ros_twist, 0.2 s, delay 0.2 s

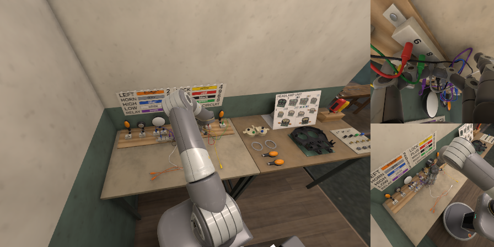R 661 -185 52, 40 34 -85, -66 75 -2, 4, tips 0 -16 159, 30 95 176, 0 11 161, -30 95 176. Base. Camera 14 123 889, 64 -29 -71, -41 -91 0

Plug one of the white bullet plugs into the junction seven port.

twist: {linear: {x: 0.000, y: 0.000, z: 0.000}, angular: {x: 0.00, y: 0.00, z: 0.00}}
gripper: {position: 0.018}
thumb: {thumb_x: 0.000, thumb_y: -0.013, thumb_z: 0.002}
index: {index_x: 0.000, index_y: 0.030, index_z: -0.023}
middle: {middle_x: 0.000, middle_y: 0.026, middle_z: 0.003}
ring: {ring_x: 0.000, ring_y: 0.032, ring_z: -0.027}
cmd_vel: {linear: {x: 0.000, y: 0.000}, angular: {z: 0.00}}
